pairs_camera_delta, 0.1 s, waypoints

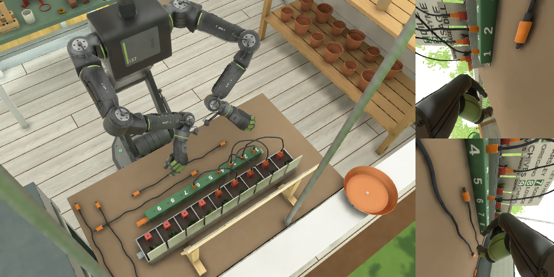R -163 133 1502, -68 68 27, 53 71 -45, 12, tips 15 27 124, 15 66 126, 6 43 74, -10 40 66, -22 39 59. L 197 -72 1648, 65 -2 76, -54 -72 44, 12, tips 15 -27 124, 15 -66 125, 6 -43 74, -10 -40 66, -22 -39 59. Base. Camera 2206, 3 -53 -85

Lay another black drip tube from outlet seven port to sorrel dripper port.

R: position x=+0 y=+1 z=+0 rotation rx=+0.2 ry=+0.8 rz=-0.2 thumb thumb_x=+0 thumb_y=+0 thumb_z=+0 index index_x=+0 index_y=-1 index_z=+0 middle middle_x=+0 middle_y=+0 middle_z=+0 ring ring_x=+0 ring_y=+0 ring_z=+0 little little_x=+0 little_y=+0 little_z=+0 | L: position x=+0 y=+0 z=+0 grip=+1 thumb thumb_x=+0 thumb_y=+0 thumb_z=+0 index index_x=+0 index_y=+0 index_z=+0 middle middle_x=+0 middle_y=+0 middle_z=+0 ring ring_x=+0 ring_y=+0 ring_z=-2 little little_x=+0 little_y=+0 little_z=+0 | base forward=+2 left=-80 turn_left=+0.1
